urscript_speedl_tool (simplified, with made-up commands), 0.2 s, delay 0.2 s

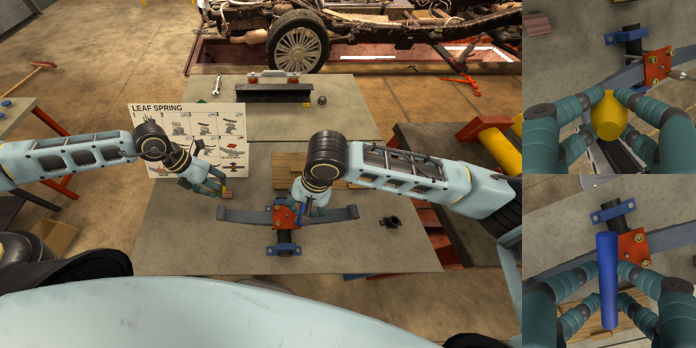R 114 490 210, 1 100 0, -95 0 31, 12, tips 18 -15 130, 19 13 131, -19 14 131, -19 -14 130. L -126 507 274, 47 88 -4, 86 -47 -20, 7, tips 18 11 130, 19 -12 129, -19 -11 130, -19 11 129. Base. Head 12 57. Camera 775, 0 84 54, 100 0 0

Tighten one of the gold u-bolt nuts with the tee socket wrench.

right: speedl(in_tool([-0.001, -0.001, -0.002, 0.00, 0.00, -0.09]), a=5)
right: rq_move(254)
right: set_thumb([0.000, -0.005, 0.002])
right: set_index([0.000, 0.000, 0.000])
right: set_middle([0.000, 0.000, 0.000])
right: set_ring([0.000, 0.000, 0.000])
left: speedl(in_tool([0.000, 0.000, 0.000, 0.00, 0.00, 0.00]), a=5)
left: rq_move(255)
left: set_thumb([0.000, 0.000, 0.000])
left: set_index([0.000, 0.000, 0.000])
left: set_middle([0.000, 0.000, 0.000])
left: set_ring([0.000, 0.000, 0.000])
set_base([0.000, 0.000, 0.00])
set_head([0.00, 0.00])
